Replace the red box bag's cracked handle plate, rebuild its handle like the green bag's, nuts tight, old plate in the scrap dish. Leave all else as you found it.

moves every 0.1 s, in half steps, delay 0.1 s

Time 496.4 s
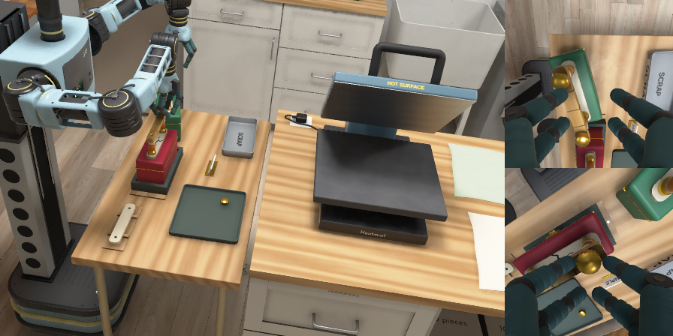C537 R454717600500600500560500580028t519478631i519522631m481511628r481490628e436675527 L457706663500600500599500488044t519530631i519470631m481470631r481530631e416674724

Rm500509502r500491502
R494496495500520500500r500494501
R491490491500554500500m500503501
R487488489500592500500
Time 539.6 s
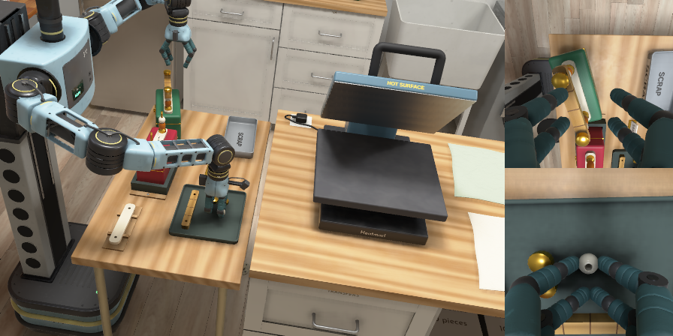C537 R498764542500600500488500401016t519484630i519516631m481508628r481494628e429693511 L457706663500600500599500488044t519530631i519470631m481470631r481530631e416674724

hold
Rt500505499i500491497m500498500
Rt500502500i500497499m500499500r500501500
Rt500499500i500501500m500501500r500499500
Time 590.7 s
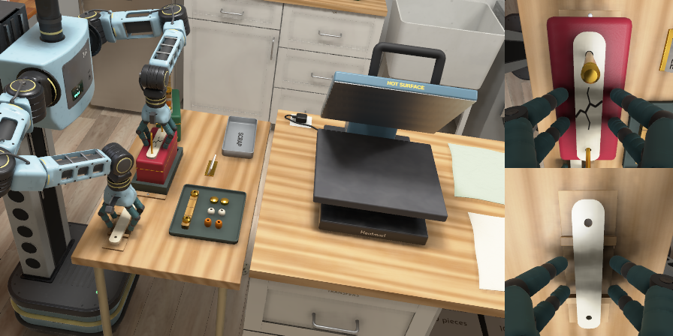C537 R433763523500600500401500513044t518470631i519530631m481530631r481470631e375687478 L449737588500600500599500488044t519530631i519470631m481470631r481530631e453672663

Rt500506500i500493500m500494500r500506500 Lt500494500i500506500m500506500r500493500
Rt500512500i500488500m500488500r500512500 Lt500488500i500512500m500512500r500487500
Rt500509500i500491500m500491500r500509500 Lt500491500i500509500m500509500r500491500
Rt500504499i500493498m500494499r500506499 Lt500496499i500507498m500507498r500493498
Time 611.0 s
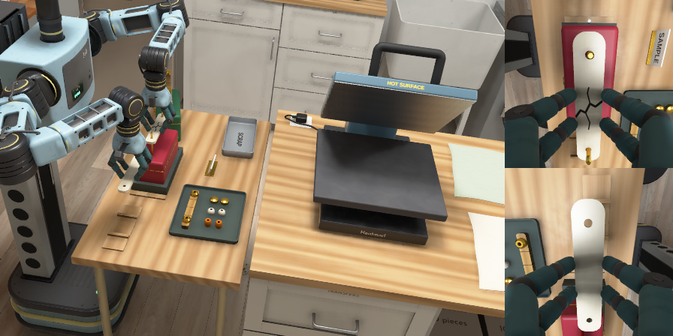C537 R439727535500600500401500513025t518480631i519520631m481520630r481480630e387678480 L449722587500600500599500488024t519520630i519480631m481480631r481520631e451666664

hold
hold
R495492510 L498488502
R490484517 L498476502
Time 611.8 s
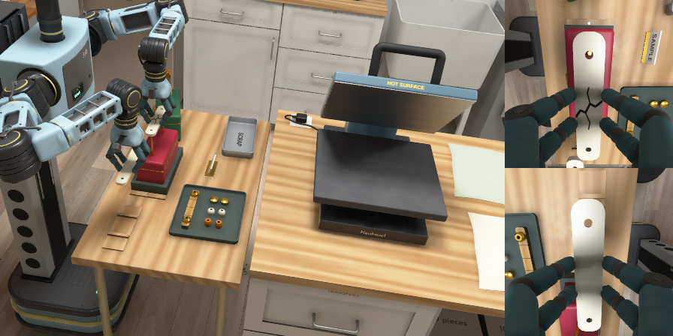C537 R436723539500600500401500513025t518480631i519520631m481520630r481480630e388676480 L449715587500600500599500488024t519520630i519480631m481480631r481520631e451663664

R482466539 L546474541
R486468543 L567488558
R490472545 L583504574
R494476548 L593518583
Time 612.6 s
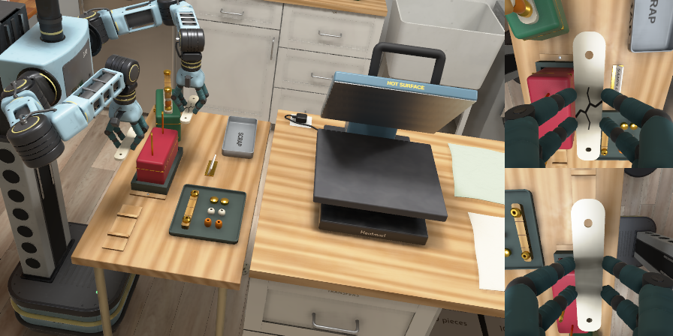C537 R434714554500600500401500513025t518480631i519520631m481520630r481480630e399670486 L474717608499600499599501488024t519520630i519480631m481480631r481520631e450667680

R509494551e545476534 L572558563
R509496551 L570558563
R511498551 L570558563500498498500
R509498549500502500500 L572558563
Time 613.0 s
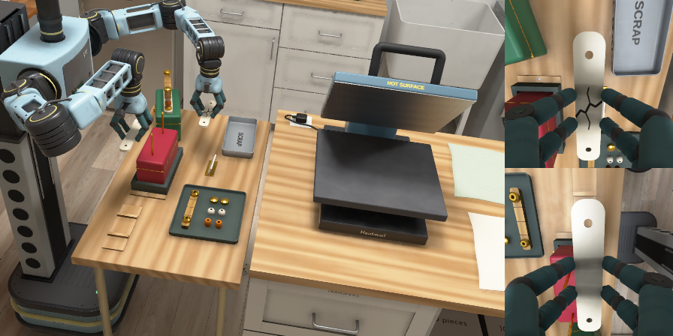C537 R436714563500600500401500513025t518480631i519520631m481520630r481480630e407666491 L487727619499600500599501488024t519520630i519480631m481480631r481520631e449673685

R511498549 L573558561
R511498549 L573558561
R511498549 L571558561
R509498549 L571556561
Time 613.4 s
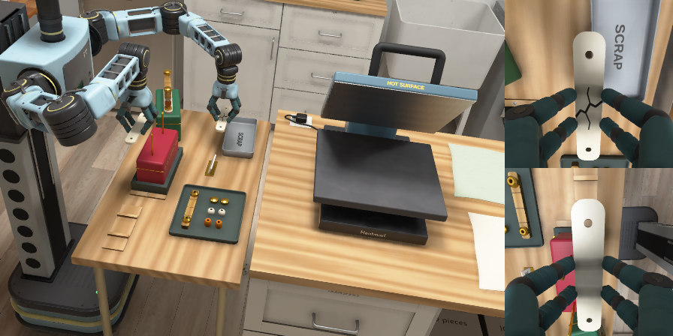C537 R438713572500600500401500514025t518480631i519520631m481520630r481480630e415663498 L500737630499600499599501489024t519520630i519480631m481480631r481520631e449678688

R509498549 L567554558
R509498549 L563550554
R508498543 L548538541502498496500
R507498535 L534526527
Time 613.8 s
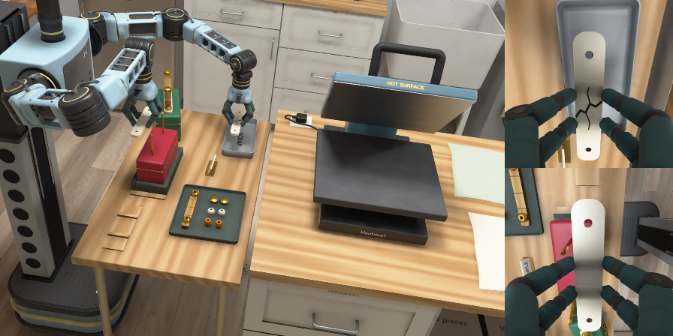C537 R440713580499600499401500513025t518480631i519520631m481520630r481480630e421661506 L512747640499600499599501489024t519520630i519480631m481480631r481520631e450683686

R502498520 L517512514
R499498510 L506504505500500498500
hold
hold
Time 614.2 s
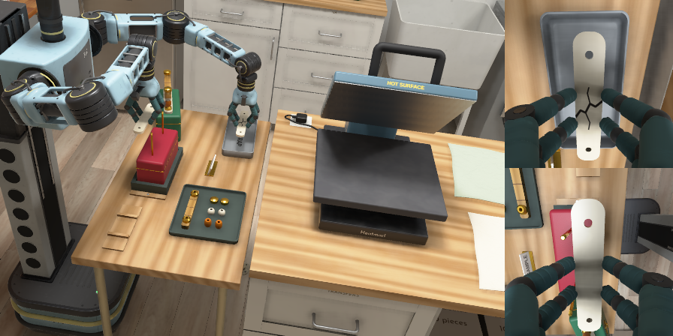C537 R441713584500600500401500514025t518480631i519520631m481520630r481480630e424660510 L515749643500600500600500490024t519520630i519480631m481480631r481520631e451685684

hold
hold
L496498498
R498500496 L496498496
L497498494
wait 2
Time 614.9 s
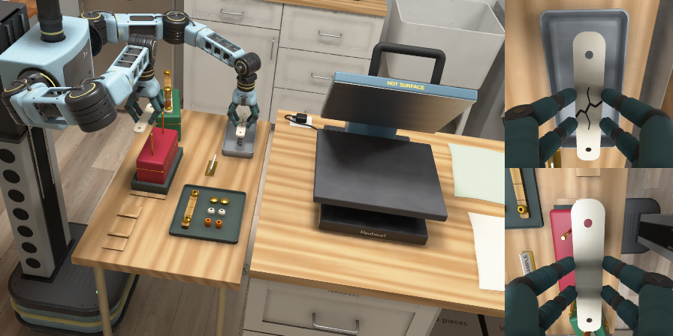C537 R441713584500600500401500514025t518480631i519520631m481520630r481480630e424661509 L515749642500600500599500490024t519520630i519480631m481480631r481520631e451685684

hold
hold
R506500505 L498506502
R517502510 L498516502
R529504517m500486496r500514496 L498530502
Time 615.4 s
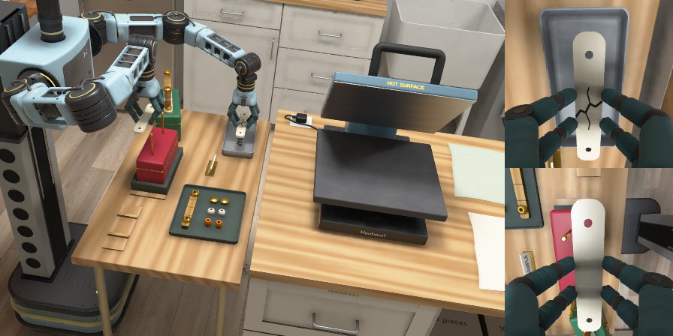C537 R441713584500600500401500514025t518480631i519520631m481520630r481480630e424661510 L515749642500600500599500490024t519520630i519480631m481480631r481520631e451685684

R536504519 L498538502
R531508517500498498500 L498540502
R521512510 L496536502
R510514505 L496530500
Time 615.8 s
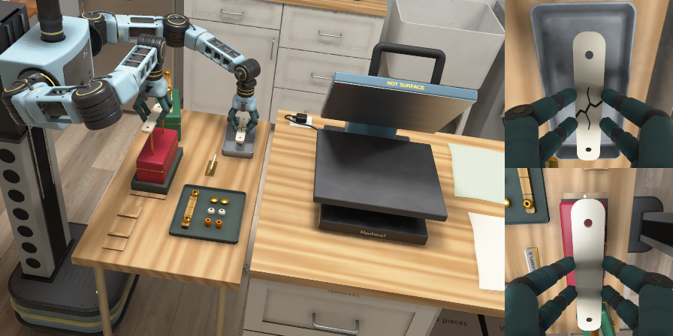C537 R447714586499600500401499513025t518480631i519520631m481520630r481480631e426661513 L515755642500600500599500490024t519520630i519480631m481480631r481520631e451688683

R502512500 L496524498
R498512500 L496524500
R498516500 L498522500
R498526500 L498520500
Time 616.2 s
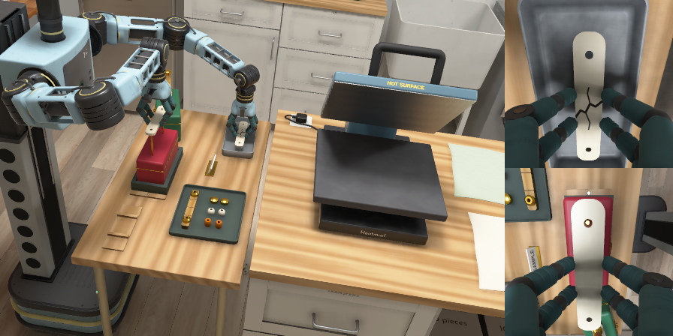C537 R449717587500600500401500513025t518480631i519520631m481520631r481480631e427662514 L515761642500600500599500490024t519520630i519480631m481480631r481520631e451690682

R498536500 L498518500
R498546500
R498550500e506516501
R496552500e506516501 L498500500
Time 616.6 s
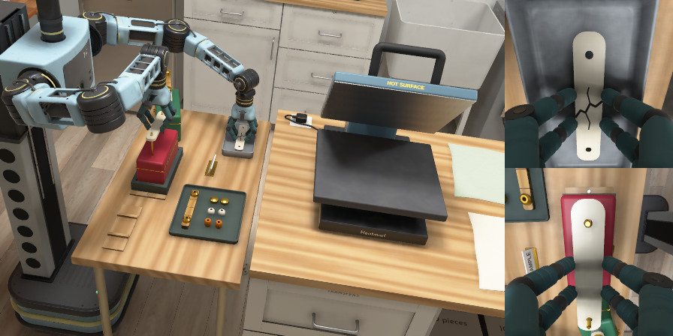C537 R449721587500600500401500513025t518480631i519520631m481520631r481480631e428665514 L515764642500600500599500490024t519520630i519480631m481480631r481520631e451692682

R496552498
R496548498
R498542500
R498532500
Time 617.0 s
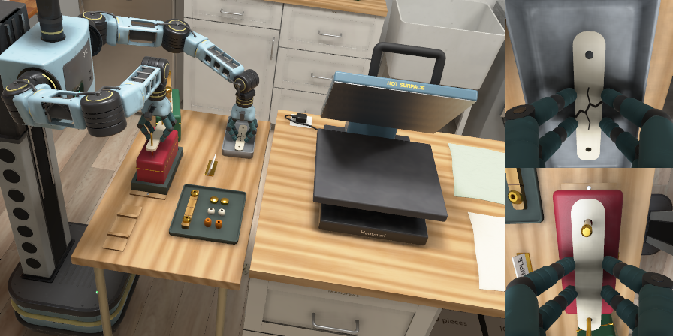C537 R449731587500600500401500513025t518480631i519520631m481520631r481480631e429668514 L515765642500600500599500490024t519520630i519480631m481480631r481520631e451692682

R498524500
hold
hold
hold
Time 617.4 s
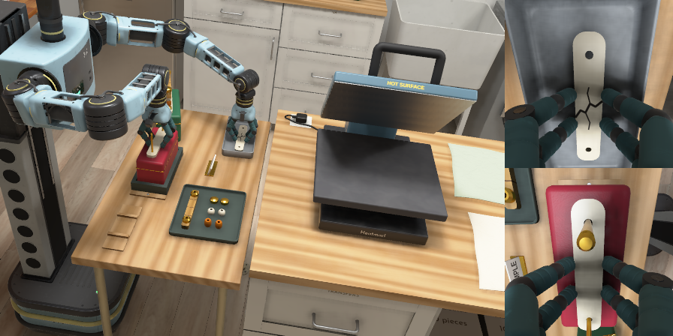C537 R449737587500600500401500513025t518480631i519520631m481520631r481480631e430670514 L515765642500600500599500490024t519520630i519480631m481480631r481520631e451692682

hold
Rt500504499i500493498m500493498r500507498 Lt500496499i500507498m500507498r500493498
R498500500t500499500i500499500m500499500r500499500 Lt499500500i500501500m500501500r500499500
Rt500498500i500502500m500502500r500498500 Lt500502500i500498500m500498500r500502500
Rt500496500i500504500m500504500r500496500 Lt500503500i500497500m500497500r500503500
Rt500495500i500507500m500506500r500495500
Ri500507500 Li500498500m500498500r500502500
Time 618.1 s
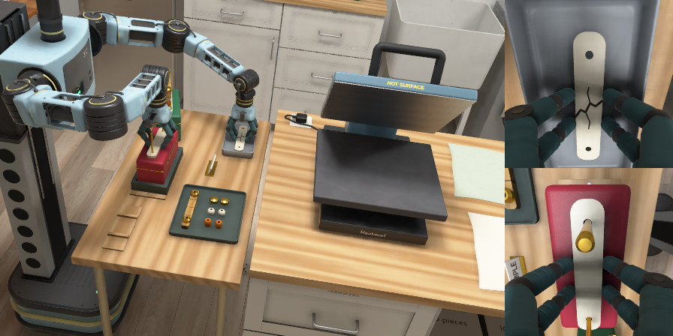C537 R449737587500600500401500513029t518477631i519522631m481522631r481477631e430670514 L515765642500600500599500490029t518522631i519477631m481477631r481522631e451692682

Lt500501500i500498500m500498500r500502500
Lt500502500
R498494500i500502500 L496492500
R496484500i500501500 L496482500r500501500
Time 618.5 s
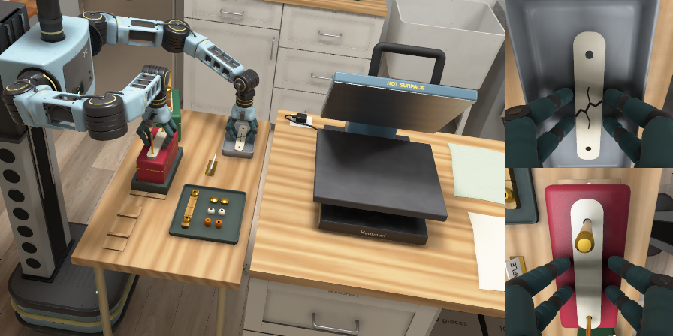C537 R449737587500600500401500513039t518473631i519528631m481527631r481473631e430670514 L515765642500600500599500490033t518524631i519475631m481475631r481525631e451692681

R498462500i500499500 L496462500
R498438500 L494440501
R498414500 L479420506e495456528
R496398500 L457410514
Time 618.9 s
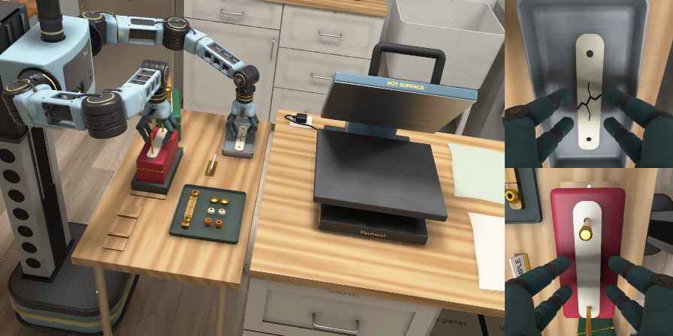C537 R449733587500600500401500513040t518473631i519529631m481527631r481473631e429668514 L515761642500600500599500490034t518525631i519475631m481475631r481525631e451689683

R500398498e486456503 L434408522
R506410497e489462505 L417410528500502502500
R523436492 L409414532
R547464486 L404416533
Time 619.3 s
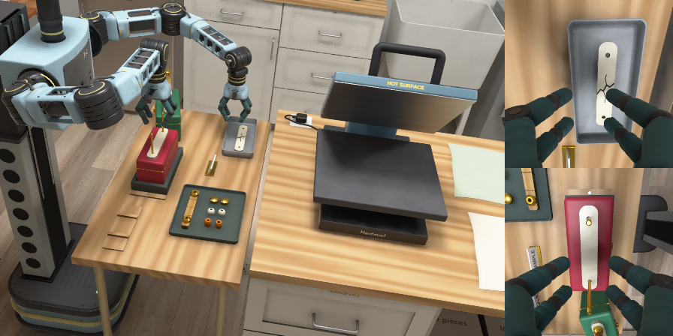C537 R449715587501600500401501513039t518473631i519528631m481527631r481473631e427661514 L506744645501600500599499490035t518526631i519475631m481475631r481525631e446680695

R575490475 L404416533500502502500
R594510465 L404416533
R594536457t500502500i500497500m500497500r500503500 L402416533
R581564451t500505499i500492498m500492498r500508498 L402416533
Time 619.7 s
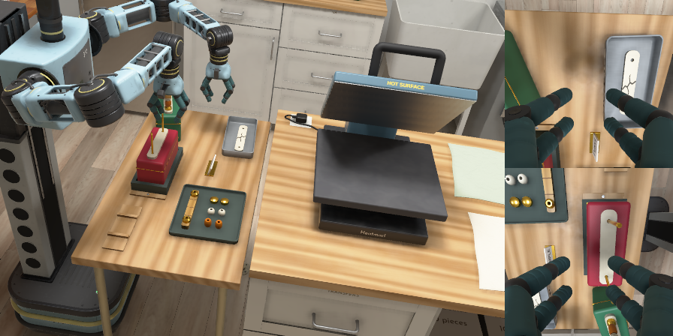C537 R461711584500600500401500513039t518473631i519528631m481527631r481473631e427661515 L490729651501600500599498489035t518526631i519475631m481475631r481525631e437675708

R563588448t500502500i500497500m500498500r500503500 L401416533502502504500
R547604446498498498500t500505499i500492498m500492498r500508498 L399418533
R537612445t500500501i500501501m500502501r500498501 L403426531
R531614445i500502501 L411436530502502502500
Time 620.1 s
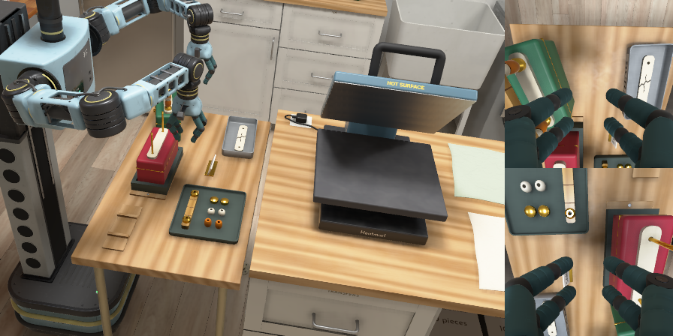C537 R473724576499600500401499512030t518476631i519523630m481522630r481478630e429669513 L473715657501600500599499488035t518526631i519475631m481475631r481525631e426673717

R529610448 L427452525
R524600454500500498500 L448466517
R519580464 L469478509
R513558473e498518496
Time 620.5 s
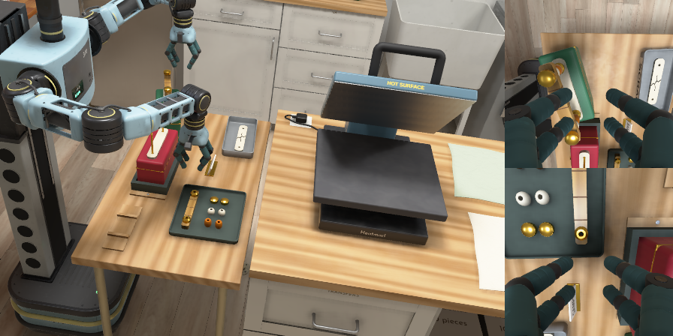C537 R478740568499600500401499512032t518476631i519524631m481524631r481476631e429678510 L461706661501600500599499487035t518526631i519475631m481475631r481525631e419673723

R508534483e500506500 L492496501
Re500502500
hold
hold
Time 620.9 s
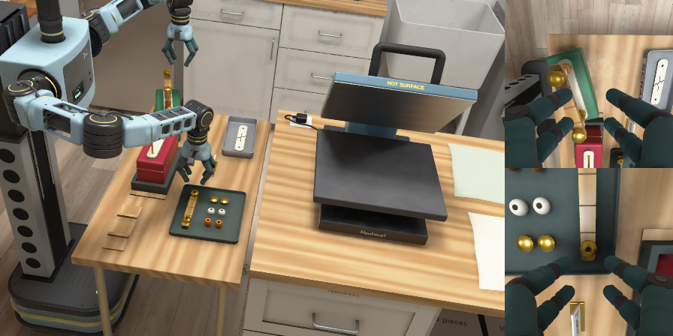C537 R481750563500600500401500512032t518476631i519524631m481524631r481476631e429680510 L458704662500600500599500487035t518526631i519475631m481475631r481525631e418673723

hold
hold
R498508500
R498516500
R498530498
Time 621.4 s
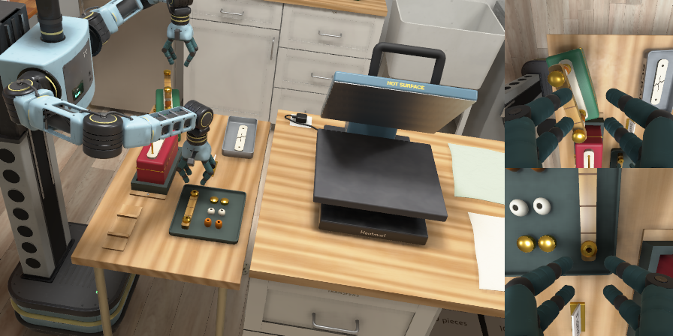C537 R481751563500600500401500512032t518476631i519524631m481524631r481476631e429680509 L458704662500600500599500487035t518526631i519475631m481475631r481525631e418673723

R498540498
R496542498
R496538500
R496532500
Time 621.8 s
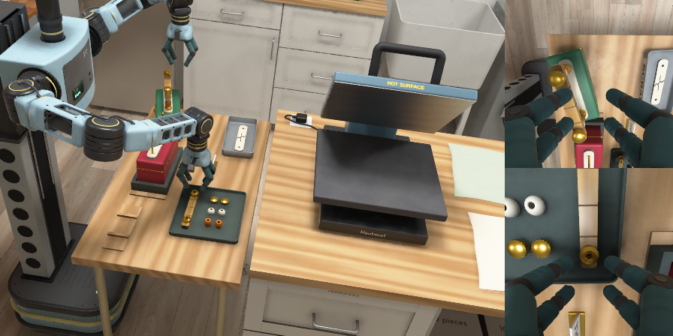C537 R481756563500600500401500512032t518476631i519524631m481524631r481476631e429683510 L458704662500600500599500487035t518526631i519475631m481475631r481525631e418673723

R498524500
hold
hold
hold
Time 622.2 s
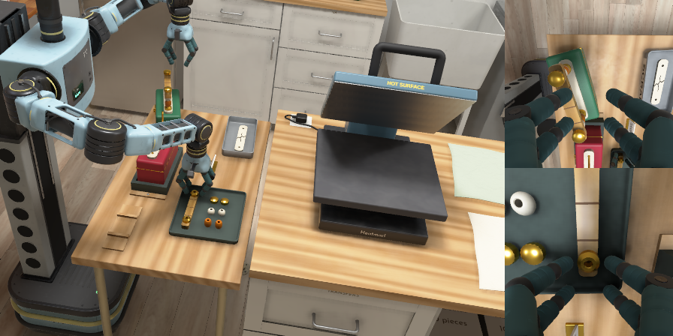C537 R481762563500600500401500512032t518476631i519524631m481524631r481476631e430685511 L458704662500600500599500487035t518526631i519475631m481475631r481525631e418673723

Rt500506500i500495500m500495500r500505500
hold
Rt500506500i500495500m500495500r500505500
Rt500504500i500495500m500495500r500505500
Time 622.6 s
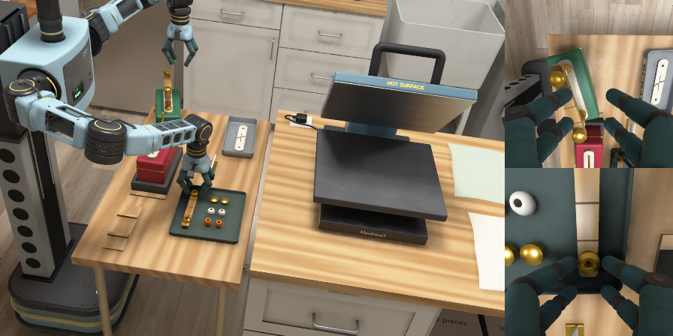C537 R481762563500600500401500512024t518481631i519521631m481521631r481479631e430685511 L458704662500600500599500487035t518526631i519475631m481475631r481525631e418673723

Rt500502500i500499500m500499500r500501500
Rt500504498i500494498m500495498r500505498
Rt500506498i500491497m500493498r500507498
Rm500494498r500506498
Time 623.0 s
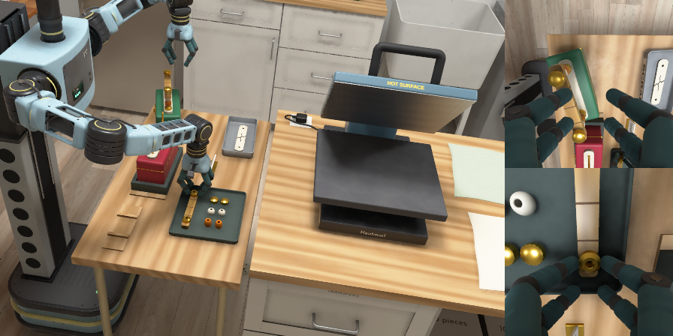C537 R481762563500600500401500512020t518483631i519519631m481517630r481483630e429685511 L458704662500600500599500487035t518526631i519475631m481475631r481525631e418673723

Rt500506498i500490497m500495498r500505498
Rm500497499r500503499
hold
hold
R498490500
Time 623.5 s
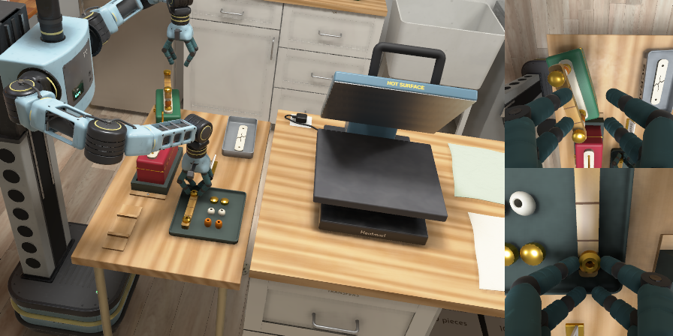C537 R481762563500600500401500512019t518483631i519519631m481511628r481489628e429685511 L458704662500600500599500487035t518526631i519475631m481475631r481525631e418673723

R498478500
R498454500
R496434504
R490414521
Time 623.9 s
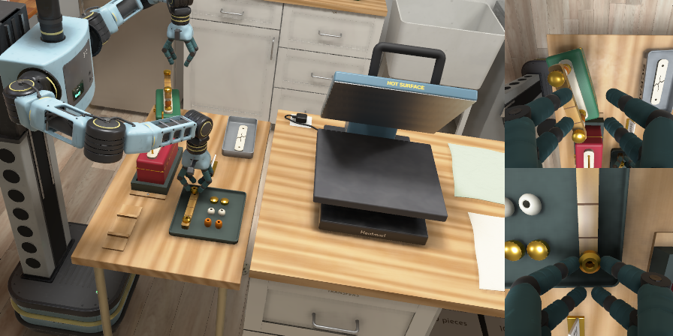C537 R481757563500600500401500512019t518483631i519519631m481510628r481490628e429684510 L458704662500600500599500487035t518526631i519475631m481475631r481525631e418673723

R482404541
R476400558
R472402568
R471406574
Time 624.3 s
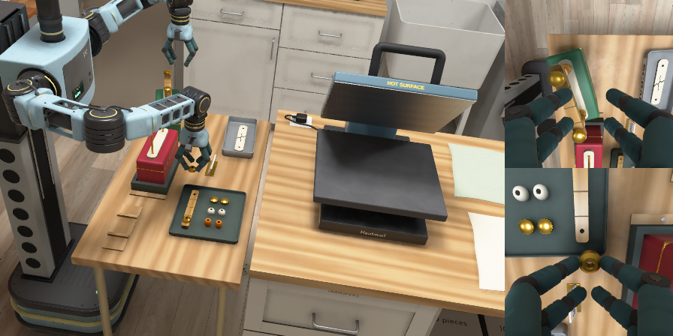C537 R479743569501600500401501512019t518483631i519519631m481510628r481490628e429677511 L458704662500600500599500487035t518526631i519475631m481475631r481525631e418673723

R469408575
R469408575
R467408575500502500500
R460412579
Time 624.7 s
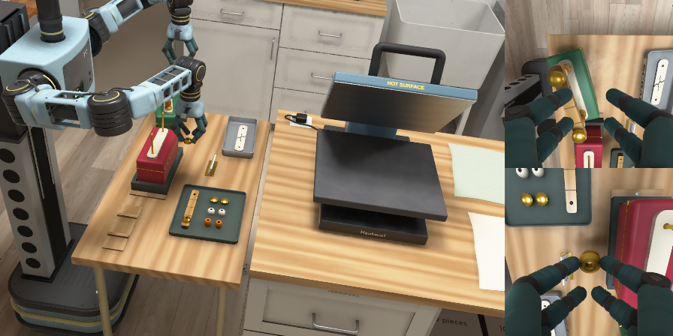C537 R473725584500600499401501512019t518483631i519519631m481510628r481490628e432670518 L458704663500600500599500487035t518526631i519475631m481475631r481525631e418673723

R452422580e507456555
R436442580e505464551
R422464577e504470547 L498498498
R419484569e502480538
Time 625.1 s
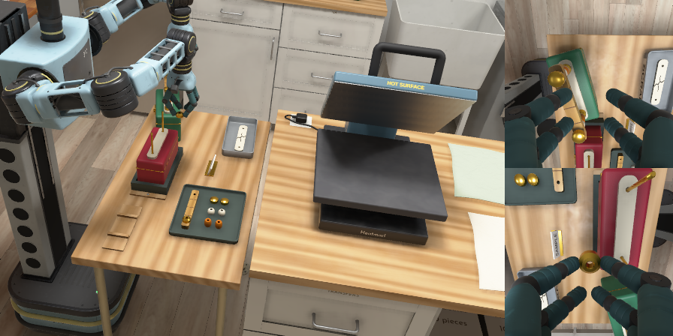C537 R465712598501600499401501513019t518483631i519519631m481510628r481490628e433662528 L458704663500600500599500487035t518526631i519475631m481475631r481525631e418673723

R427496555
R444500539502502502500
R462500525
R479500512
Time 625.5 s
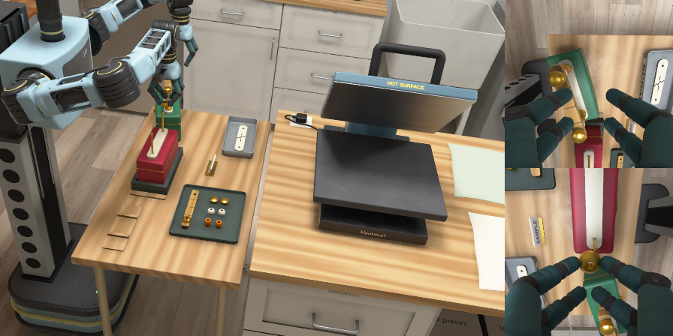C537 R453711608501600499401501513019t518483631i519519631m481510628r481490628e433659534 L458704663500600500599500487035t518526631i519475631m481475631r481525631e418673723

hold
hold
hold
R499508492
R499518486
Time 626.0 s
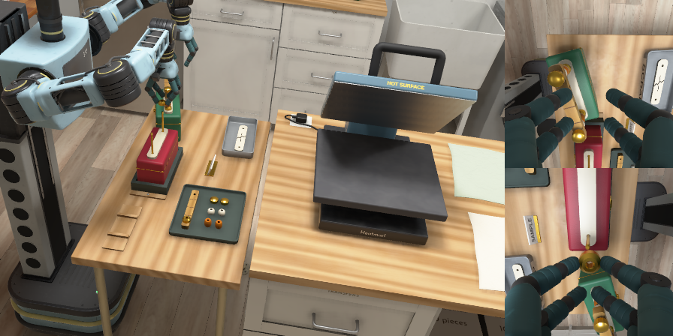C537 R452711609500600500401500514019t518483631i519519631m481510628r481490628e434659535 L459704662500600500599500487035t518526631i519475631m481475631r481525631e418673723

R499524486
R499526490
R499524494
R498526498
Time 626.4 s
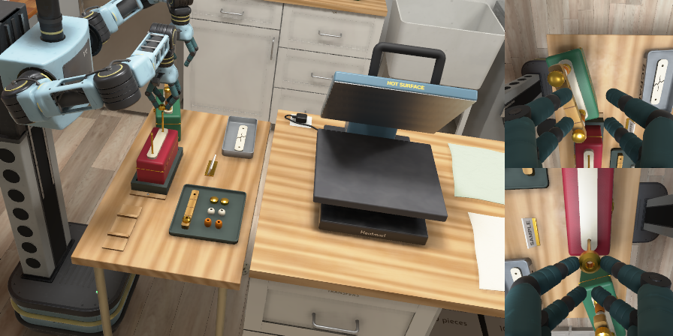C537 R452715607500600500401500514019t518483631i519519631m481510628r481490628e434661533 L459704662500600500599500487035t518526631i519475631m481475631r481525631e418673723

R496534498
R496544498
R498554498
R498560498
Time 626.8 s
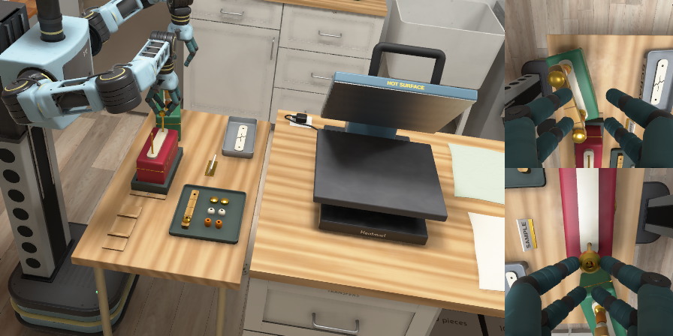C537 R452721607500600500401500514019t518483631i519519631m481510628r481490628e435663533 L458704663500600500599500487035t518526631i519475631m481475631r481525631e418673723

R498560498
R496556498
R496544498
R498530498
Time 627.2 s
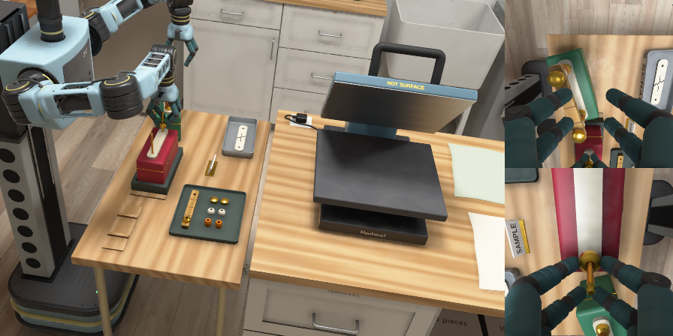C537 R452731607500600500401500514019t518483631i519519631m481510628r481490628e436667533 L459704663500600500599500487035t518526631i519475631m481475631r481525631e418673723

R498516500
hold
hold
hold
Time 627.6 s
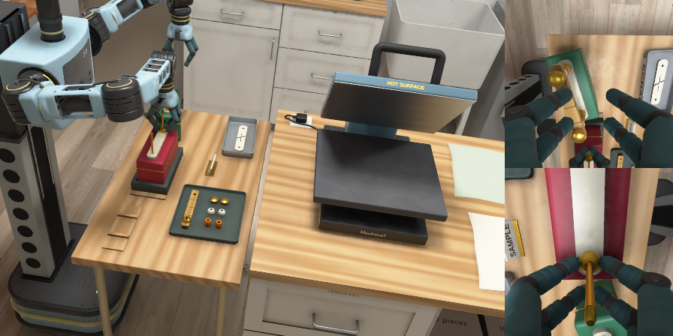C537 R452735607500600500401500514019t518483631i519519631m481510628r481490628e437669533 L458704663500600500599500487035t518526631i519475631m481475631r481525631e418673723

Rt500504499i500492498
Rt500501500i500497499
Rt500499500i500501500m500501500r500499500
Rt500497500i500503500m500503500r500497500
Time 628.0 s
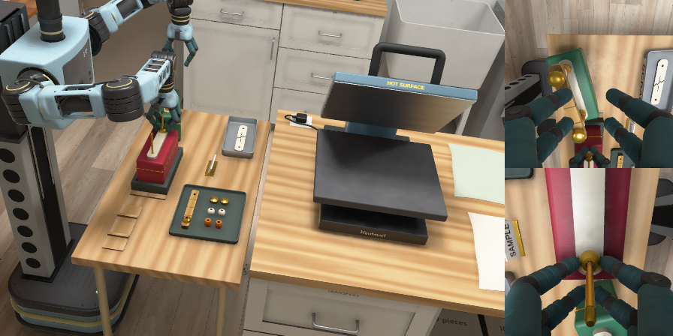C537 R452735607500600500401500514020t518483631i519519631m481510628r481490628e437669533 L458704663500600500599500487035t518526631i519475631m481475631r481525631e418673723

Rt500495500i500505500m500506501r500494501
Rt500493500i500507500m500510502r500490502
Rt500495500i500503500m500510502r500490502
Rm500508502r500492502
